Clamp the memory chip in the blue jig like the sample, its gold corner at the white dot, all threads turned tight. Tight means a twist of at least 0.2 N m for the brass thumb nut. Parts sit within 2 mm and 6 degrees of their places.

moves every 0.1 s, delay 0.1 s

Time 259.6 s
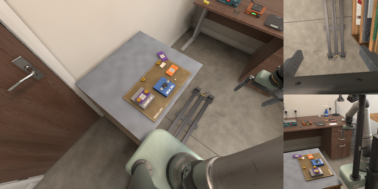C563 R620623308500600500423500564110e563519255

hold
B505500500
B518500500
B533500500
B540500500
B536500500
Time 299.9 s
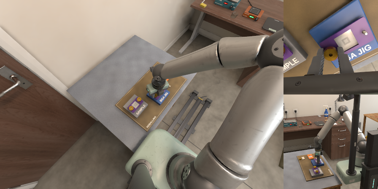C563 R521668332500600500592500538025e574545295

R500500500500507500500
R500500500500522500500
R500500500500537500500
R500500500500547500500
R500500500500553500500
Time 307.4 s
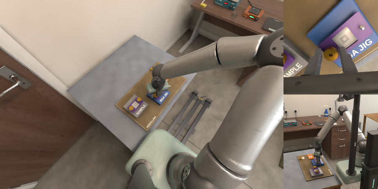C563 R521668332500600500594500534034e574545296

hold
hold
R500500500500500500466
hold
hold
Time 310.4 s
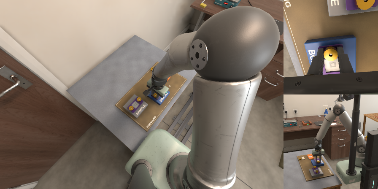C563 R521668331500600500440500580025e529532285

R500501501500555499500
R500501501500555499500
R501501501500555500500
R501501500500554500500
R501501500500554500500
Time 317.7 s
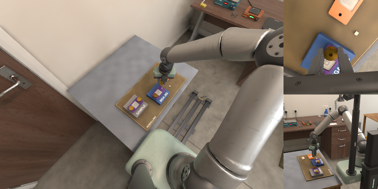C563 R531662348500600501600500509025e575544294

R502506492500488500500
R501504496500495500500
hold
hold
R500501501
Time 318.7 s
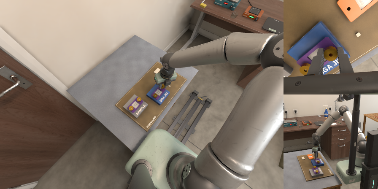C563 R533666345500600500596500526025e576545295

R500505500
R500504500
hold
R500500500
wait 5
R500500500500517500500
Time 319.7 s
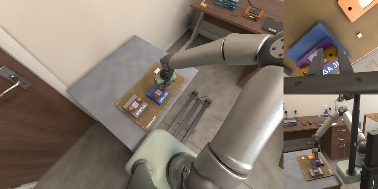C563 R533667345500600500597500526025e576546296

R500500500500535500500
R500500500500546500500
R500500500500551500500
R499500500500554500500
R499500500500555500500
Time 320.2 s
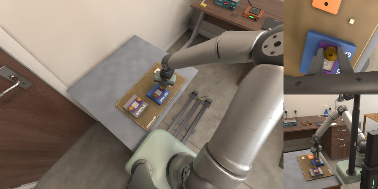C563 R532667345500600500589500454025e567542295

R499500501500555500500
R500500501500554500500
R500500501500554500500
R500500501500555500500
R500500501500555500500
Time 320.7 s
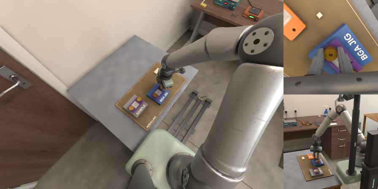C563 R532667345500600500505500400025e556538294

R500500501500555500500
R500500501500555500500
R500500501500554500500
R500500501500554500500
R500500501500555500500
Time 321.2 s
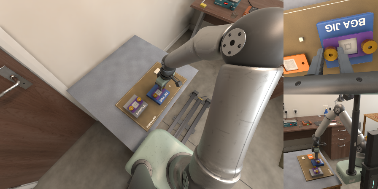C563 R532667346500600500416500446025e545536293

R500500501500555500500
R500500501500555500500
R500500501500555500500
R501500501500555500500
R501500501500554500500
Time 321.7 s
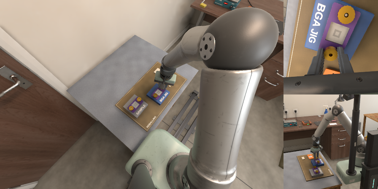C563 R532667346500600500411500545025e535536291

R501500501500554500500
R501500501500555500500e476503498
R501500500500555499500
R501500500500555499500
R500500500500555500500
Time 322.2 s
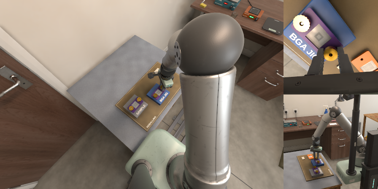C563 R533668345500600500494500600025e523538290

R500501500500555500500
R500501500500554500500
R500501500500554500500
R500501500500554500500
R500501500500549500500
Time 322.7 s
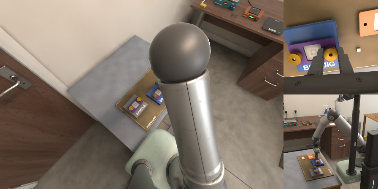C563 R532668345500600500583500556025e512541289

R500500500500540500500
R500500500500523500500
R500500500500508500500
hold
hold
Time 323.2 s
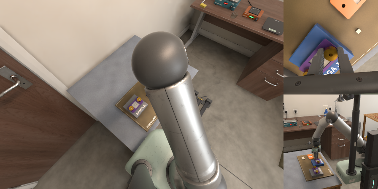C563 R532668345500600500599500510025e508543288

R500500500500500500510
R500500500500500500509
hold
hold
R500501500500491500500
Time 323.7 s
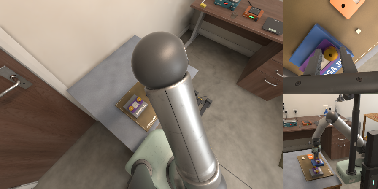C563 R532668345500600500599500510034e508543288

R500501501500475500500
R501500501500460500500
R500499500500451500500
R500499500500447500500
R500500500500445500500
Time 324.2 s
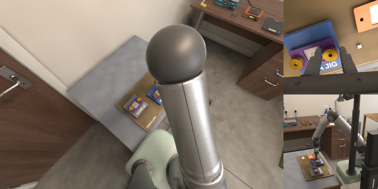C563 R533668346500600500566500575034e516540289

R500500500500445500500
R500500499500445500500
R500499500500446500500
R500499500500446500500
R500500500500445500500
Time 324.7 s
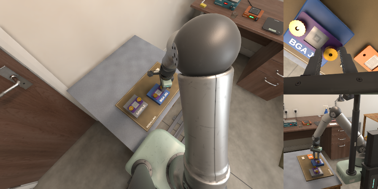C563 R532668345500600500468500595034e527537291

R500500500500445500500
R500500500500446500500
R500500500500446500500
R500500500499445500500
R500500500499445500500
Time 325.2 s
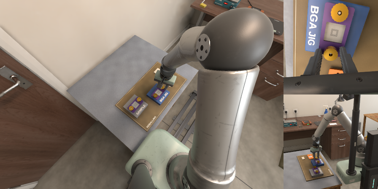C563 R532668346500600500402500520034e538536292

R500500500500446500500
R500500500500446500500
R500500500500445500500
R500500500500445500500
R500500500500446500500e516502501
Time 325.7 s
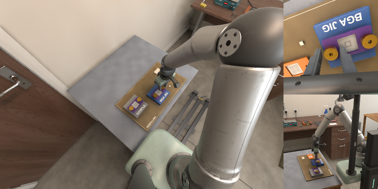C563 R532668346500600500426500433034e547537293

R500500500500446500500
R500500500500445500500
R500500500500445500500
R500500500500446500500
R500500500500446500500
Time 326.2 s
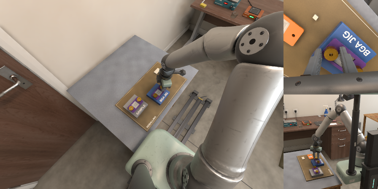C563 R532667346500600500531500405034e559539294

R500500500500445500500
R500500500500445500500
R500500500500445500500
R500500499499446500500
R500500500499449500500
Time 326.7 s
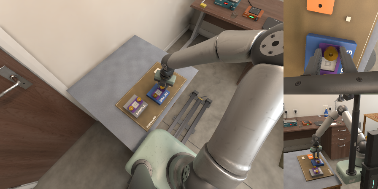C563 R532667345500600500598500478034e571544296

R500500500500455501500
R500501500500468501500
R500500500500485500500
hold
hold
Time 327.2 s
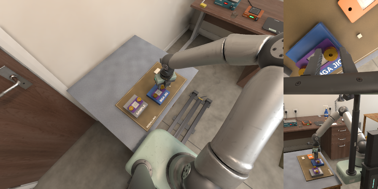C563 R532667346500600500596500527034e577547296

R500500500500501500466
hold
hold
hold
R500500500500509500500
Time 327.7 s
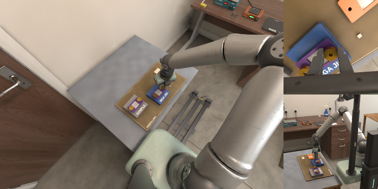C563 R532667346500600500597500526025e577547296

R500500500500525500500
R500500500500540500500
R500500500500549500500
R500500500500553500500
R500500500500554500500
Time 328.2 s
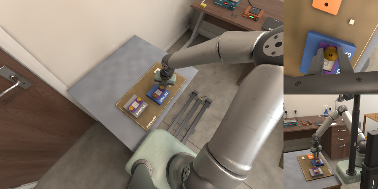C563 R533667346500600500588500453025e569543295

R500501500500555500500
R499501500500555500500
R499501500500555500500
R499501500500555500500
R499501500500554500500e475494497
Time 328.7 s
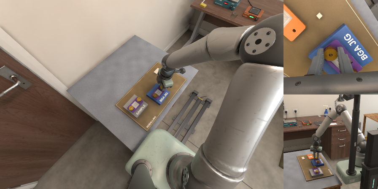C563 R533667346500600500514500401025e560539294

R499501500500554500500
R499501501500555500500
R499501501500555500500
R499501501500554500500
R499501501500554500500
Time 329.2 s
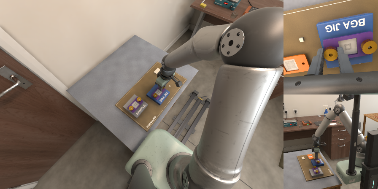C563 R533667345500600500416500446025e545536292

R500501501500555500500
R500501501500555500500
R500501501500555500500
R500501501500555500500
R500501501500555500500
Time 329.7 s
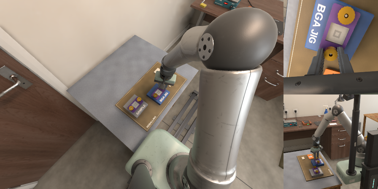C563 R532667345500600500407500536025e537536291

R500501501500554500500
R501501501500554500500
R501501501500555500500
R501501501500555500500
R501501501500555500500
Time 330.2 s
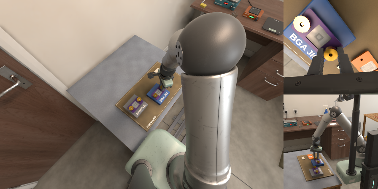C563 R532667345500600500494500600025e525537290

R501501500500555500500
R501501500500555499500
R501501500500554499500
R501501500500554500500
R501501500500552500500
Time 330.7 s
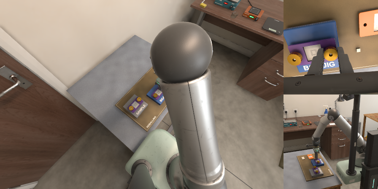C563 R532667346500600500577500564025e516540289

R501501500500546500500
R500501500500532500500
R500501500499514500500
hold
R500501500500500500500
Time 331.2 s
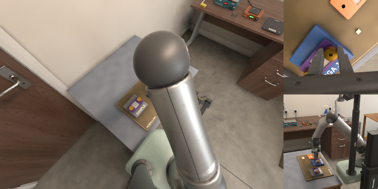C563 R532667346500600500599500510025e508543289

hold
hold
R500501500500500500510
R500501500500500500509
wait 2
R500500500500491500500
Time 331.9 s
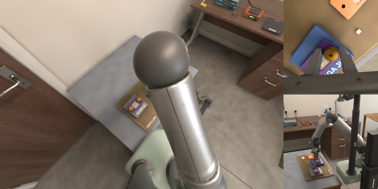C563 R532668346500600500599500510034e508543289

R500500500500475500500
R500500500500460500500
R500499500500451500500
R500499500500447500500
R500500500500445500500
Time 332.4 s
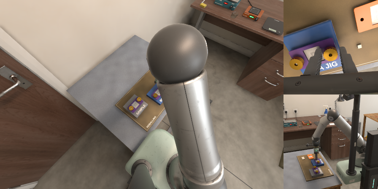C563 R532667346500600500566500575034e517540289

R500500500500445500500
R500500500500446500500
R500500500500445500500e517496502
R500500500500445500500
R500500500500446500500
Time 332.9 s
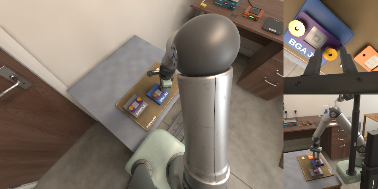C563 R532668346501600500478500597034e525537290

R500500500500446500500
R500500500499445500500
R500500500499445500500
R500500500500445500500
R500500500500446500500
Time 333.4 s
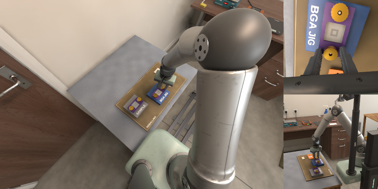C563 R532668346500600500402500520034e538536292

R500500500499446500500
R500500500499445500500
R500500500500445501500
R500500499500446501500
R500500500500446500500
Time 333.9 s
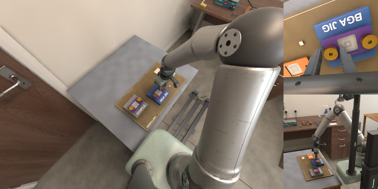C563 R532668345500600500433500426034e549537293

R500500500500445500500
R500500500500445500500
R500501500500446500500
R500501500500446500500
R500500500500445500500e517505502
